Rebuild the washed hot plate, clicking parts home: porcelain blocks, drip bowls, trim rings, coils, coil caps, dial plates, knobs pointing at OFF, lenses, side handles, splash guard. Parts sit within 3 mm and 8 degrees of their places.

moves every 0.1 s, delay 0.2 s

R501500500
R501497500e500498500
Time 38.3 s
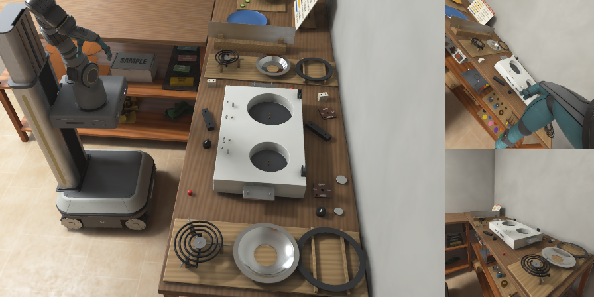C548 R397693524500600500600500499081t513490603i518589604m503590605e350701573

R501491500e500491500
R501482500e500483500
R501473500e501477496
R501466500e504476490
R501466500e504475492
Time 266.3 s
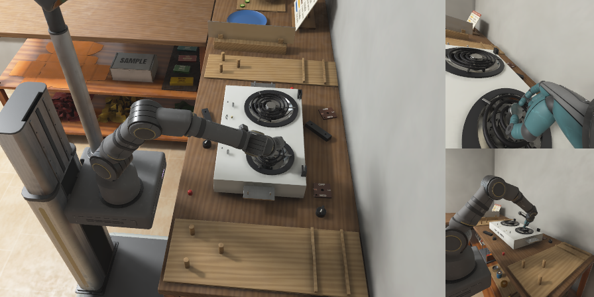C548 R540757481487592537591497541013t514521591i514556592m505538553e451687445

R500506500498500502500
R500507500498500502500
R499507500
R499507500
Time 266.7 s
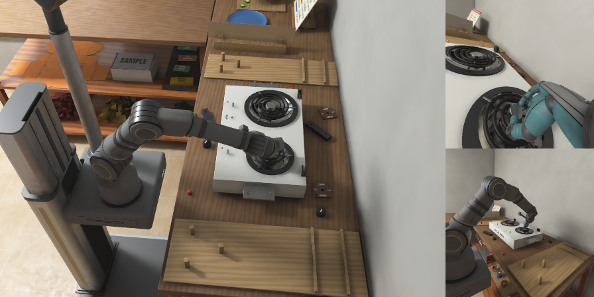C548 R540758481485592535591499541013t514521591i514556592m505538553e451687445

R500506499
R500499499t499504498i501493497
hold
hold
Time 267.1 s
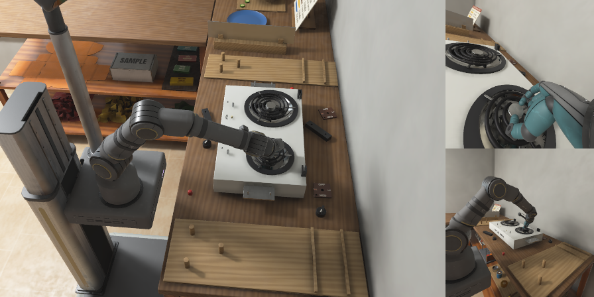C548 R540759481485593535591500541014t515521591i514556592m505538553e452688445

hold
hold
hold
Rt500503498i501495498
Rt500501500i500499500
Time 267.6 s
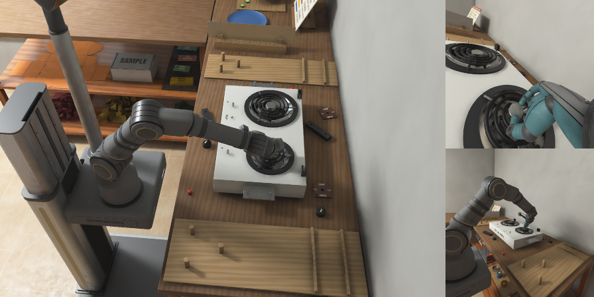C548 R540759481484593535591500541013t514521591i514556592m505538553e452688445

Rt500499500i500501500
Rt500498500i500502500
Rt500497500i500503500
Rt499495500i499506500m500499503
Rt500497500m500499506
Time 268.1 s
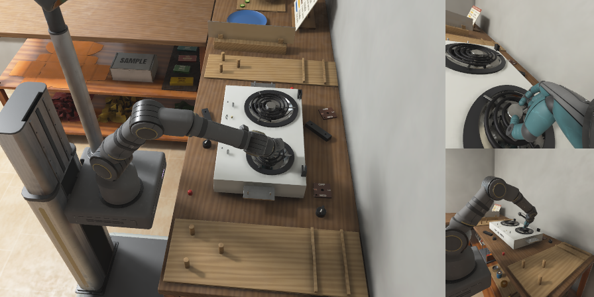C548 R540759481484593535591500541015t514520591i514557592m505538553e452688445

Ri499504499m500498506
Rm500500505
Rm500500504
R500497500
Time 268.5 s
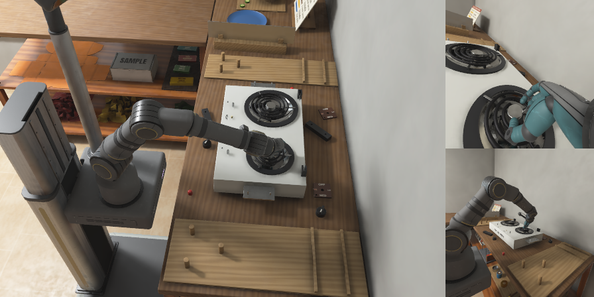C548 R540759481484593535591500541020t513516591i514562592m505536559e452688445

R500490500
R500483500m500500501
R500479499
R500479499
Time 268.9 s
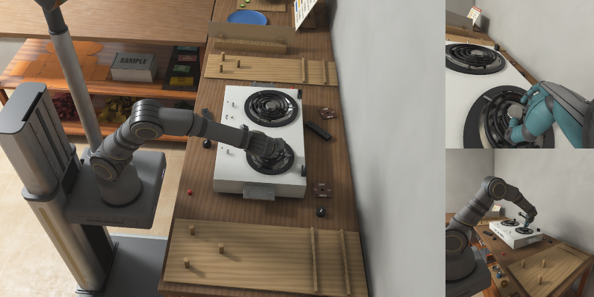C548 R540757482484592535591500541021t513516591i514563591m505536562e451687446

R500486500
R500492500
hold
hold
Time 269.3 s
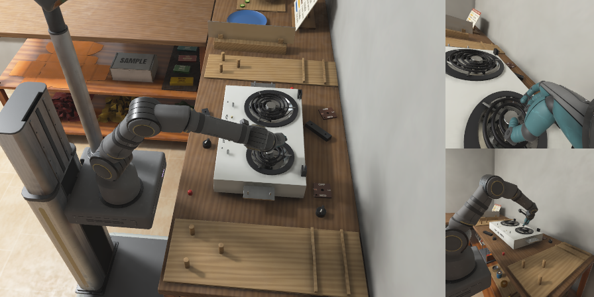C548 R540752481484593535591500541021t514516591i514563591m505536562e450686447

hold
hold
Rt506503501i500504502m500500502
Rt526516502i500520506m499503517
Rt540533494i502538503m498532541
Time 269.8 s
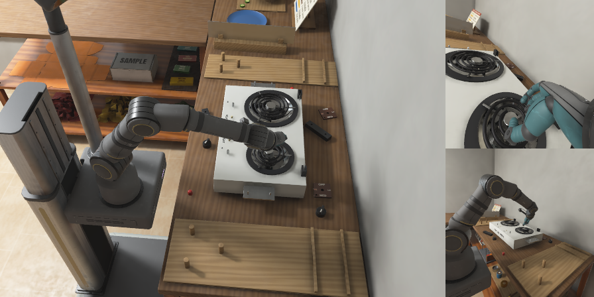C548 R540751481484593535591500541021t514516591i514563591m505536562e449686447

Rt538548482i507548491m498577532
Rt517555470i507538486m499585509
Rt496545473i507521487
Rt494524482i504508493
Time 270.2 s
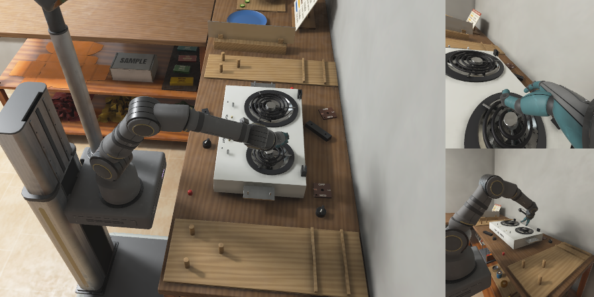C548 R540751482484593535591500541033t560560579i518612589m503599605e449686447

Rt492509494i501497502m501504497
Rt497492507i495478516m500480511
Rt491479513i492452523m500435509
Rt481468511i494435516m501420482
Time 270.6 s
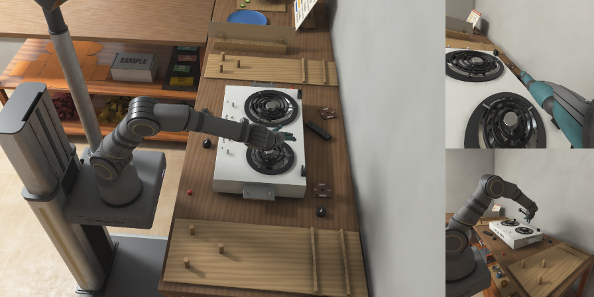C548 R540751481484593535591500541019t552584563i520612591m504619594e449686447

Rt471462500i498448505m502437461
Rt475470494i500469499m502471465
Rt485482494m501493484
Ri500496499m500498494
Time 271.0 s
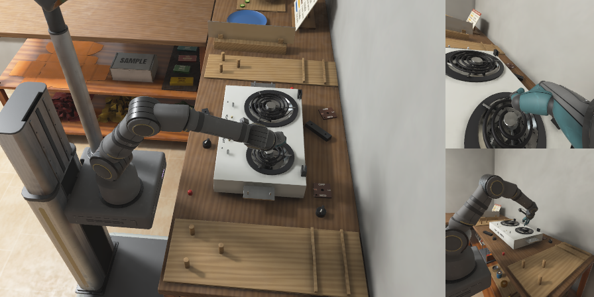C548 R540751481484593535591500541000t526546571i514548607m505538570e449686447

Rt496496498i500496499m500500495
R500500500495500498500i500496499
R499501500488500495500i500496499m500500498
R498503501478500490500
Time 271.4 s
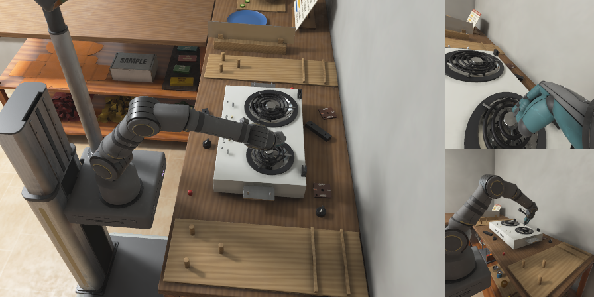C548 R540751481484593535591500541000t519538568i514544606m505537563e449686447

R497505501469500486500
R498507501472500487500
R499509500481500491500
R500509499
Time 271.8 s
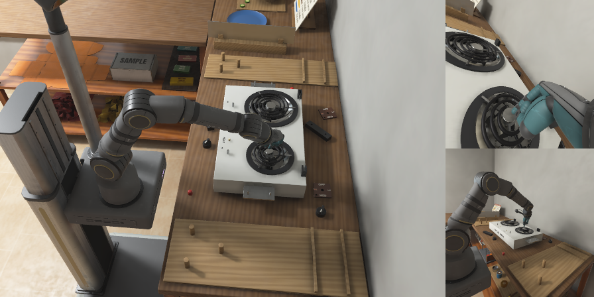C548 R539753481496600508591501540000t517537567i514540605m505537562e445682453

R501507498
R502504497
R502502496
R502503496
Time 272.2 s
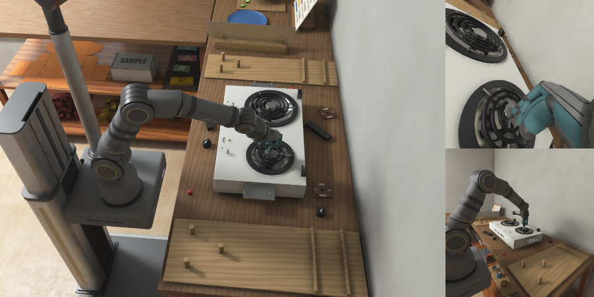C548 R539755481500600500592500540000t517537567i514540605m505537562e444682455

hold
R501497496
R501488497i500502501
R501480498
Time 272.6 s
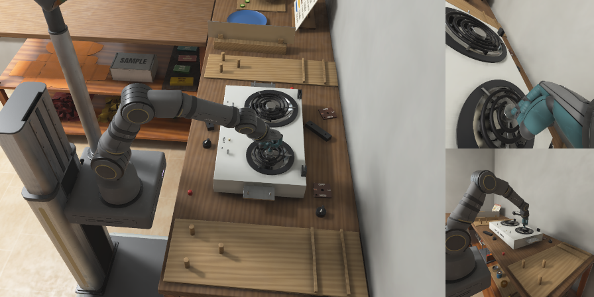C548 R540755480500600500591500540000t517537567i515539604m505537562e444682455

R500475499
R500480499
R500487499i499500500
hold
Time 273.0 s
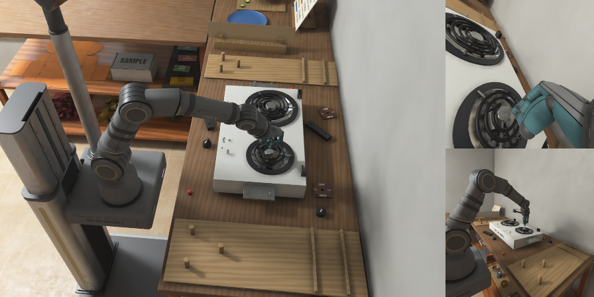C548 R540749480500600500592500540000t517537567i515540605m505537562e443681455

hold
hold
hold
R499508501
R498517502500499499500
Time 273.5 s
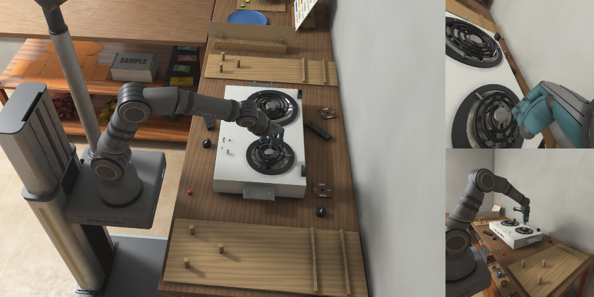C548 R540748480500600500592500540000t517537567i514540605m505537562e442681455

R497521502
R498520501
R499515499
R501511499
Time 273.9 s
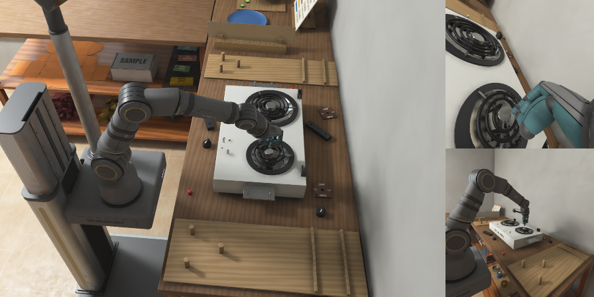C548 R540752480500600500591500541000t517537567i514540605m505537562e443681455

R502507498
R502504498
R502503497i500501500
R501502498
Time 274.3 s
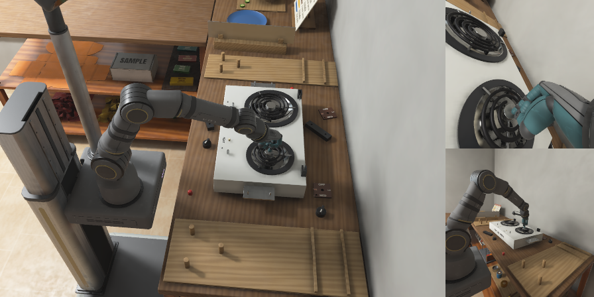C548 R540755480501600500591499541000t517537567i515539604m505537562e444682455

R501494498
R500484498i500502501
R500477499i499503501
R500475499i500502501
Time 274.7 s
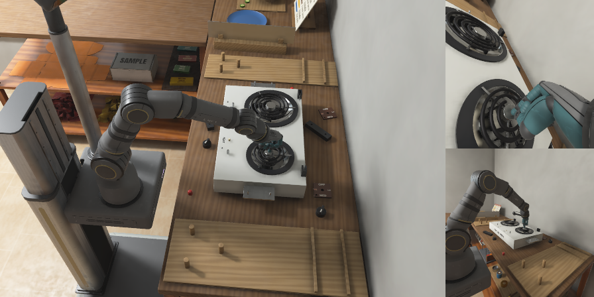C548 R540755480500600500591500541000t517537567i515538604m505537562e444682455

R500482499
Ri500501500
hold
hold
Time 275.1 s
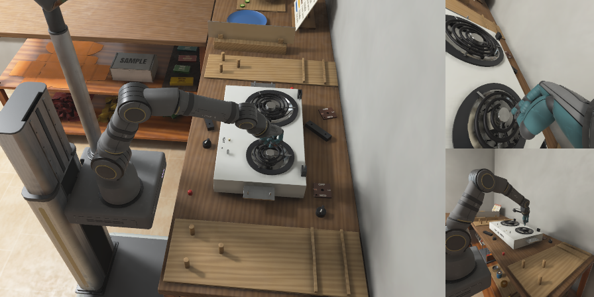C548 R540749480500600500591500541000t517537567i515540605m505537562e442681455

Ri500499500
hold
R500501500i500499500
R500509500i500501500
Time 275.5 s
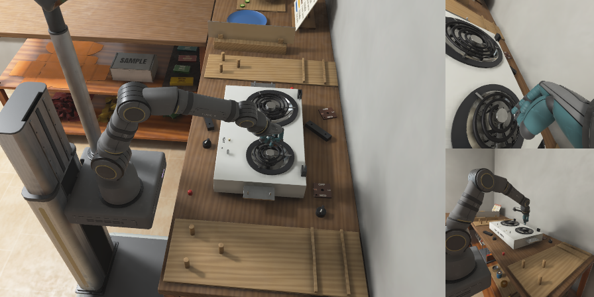C548 R540748480500600500591500541000t517537567i515540605m505537562e442681455

R500518500500501501500i500501500
R500523500
R500523499
R500520499i500501500
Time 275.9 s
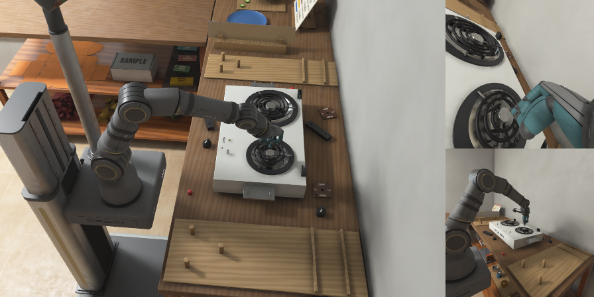C548 R540752480500600500591500541000t517537567i515538604m505537562e443682455

R500516499
R500513499i500501500
R499513499i500501500
R499516499
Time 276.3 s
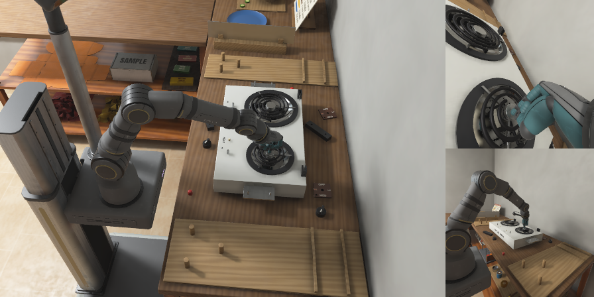C548 R540757480500600500592500540000t517537568i515537603m505537562e445682455

R499518499i499503501
R499514499
R498509499i499505502
R498498499
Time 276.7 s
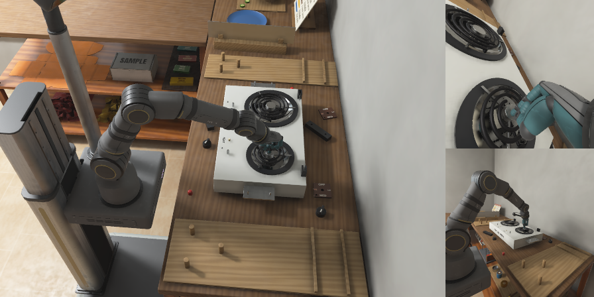C548 R540757480501600501592498540000t517536568i515535603m505537562e445682454

R499486499i499506502
R499479499i499506502
R500474499
R500480499i500501500
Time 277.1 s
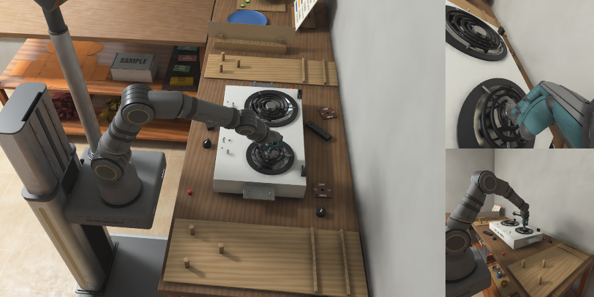C548 R540755480500600500592500540000t517537567i515540604m505537562e444682455

hold
hold
hold
Ri500501500
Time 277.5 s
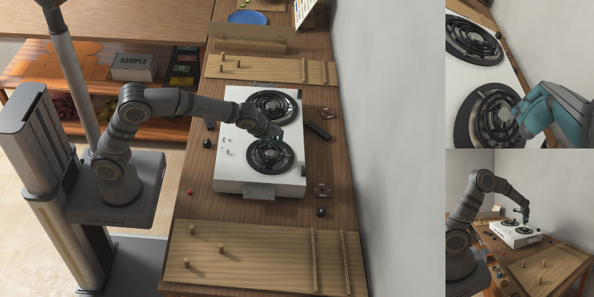C548 R540750480500600500592500540000t517537567i515538604m505537562e443681455

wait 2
Rt500501507i498509503
Rt499494524i497526505
Rt497474536i497541502
Rt496455529i499543498
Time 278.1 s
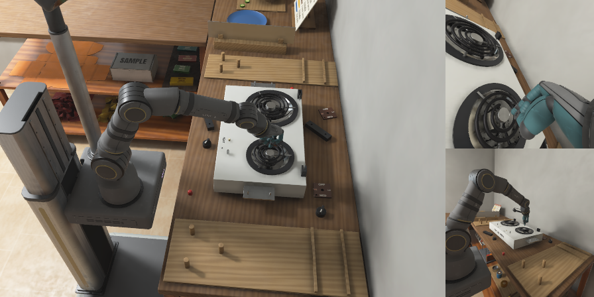C548 R540750480500600500592500540000t517537575i514545606m505537562e443681455

Rt497461516
Rt498473502i501515496
Rt499488498
hold
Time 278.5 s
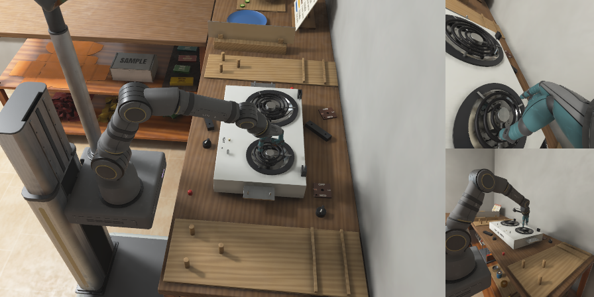C548 R540750480500600500592500540055t513495605i513587604m505537562e443681455

hold
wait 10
R500497499
R500490499e499491500
R500481499e499482500
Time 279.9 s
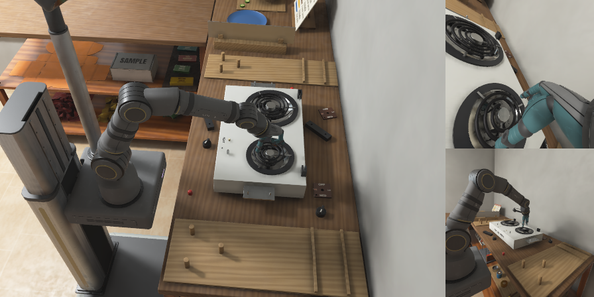C548 R540750480500600500592500540059t513489603i513585605m505537562e443681455

R500472500e499474500
R500467500e499471500
R500467500e499470500
R500470499e500470500
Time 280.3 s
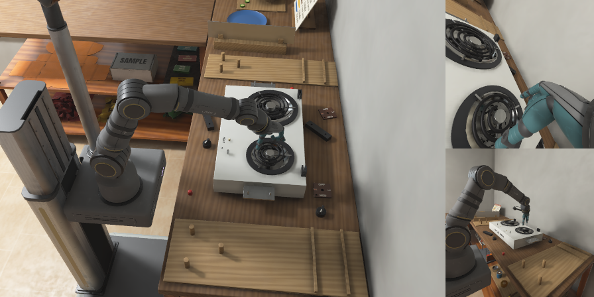C548 R540744480500600500592500540059t513489603i513585605m505537562e442675455

R500478499e501473500
R500487499
hold
hold
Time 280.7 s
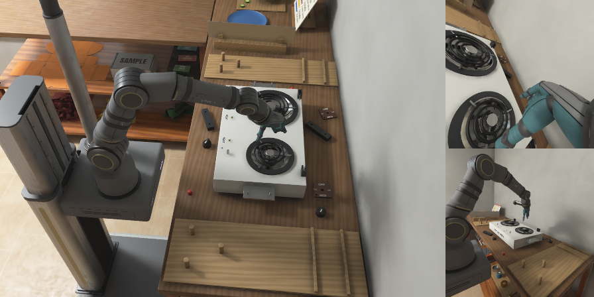C548 R540735480500600500592500540059t513489603i513585605m505537562e442668455

hold
hold
hold
hold
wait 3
